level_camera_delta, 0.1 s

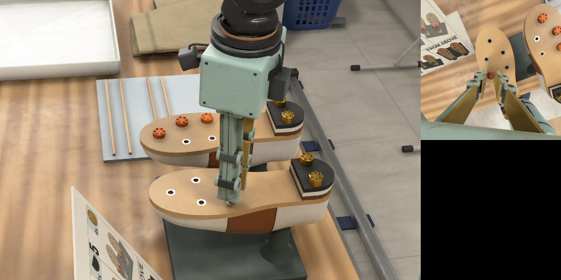R 65 671 756, 0 100 0, 33 0 94, 20. Base. Camera 1737, 3 62 79, 100 -5 0

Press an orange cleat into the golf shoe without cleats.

R500500500500500500490 B500500500
